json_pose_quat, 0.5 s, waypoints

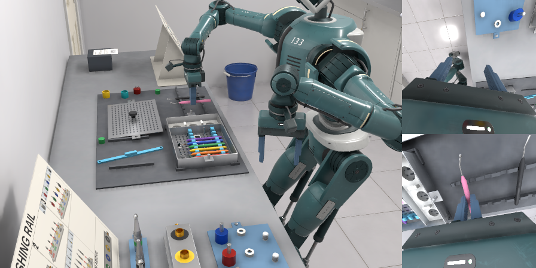R 411 -205 65, 0 0 -100, 0 -100 0, 9. L 293 441 173, 0 0 -100, 94 -34 0, 75. Base. Camera 660 1443 785, -15 -88 -46, -99 17 -1
{"right": {"position": [0.411, -0.205, 0.065], "rotation": [0.000, 1.000, 0.002, 0.001], "gripper": 0.009}, "left": {"position": [0.293, 0.441, 0.173], "rotation": [0.000, 0.818, 0.575, 0.000], "gripper": 0.075}, "base": [0.000, 0.000, 0.000]}

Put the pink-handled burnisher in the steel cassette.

{"right": {"position": [0.419, -0.033, 0.086], "rotation": [0.001, 1.000, 0.002, 0.000], "gripper": 0.006}}
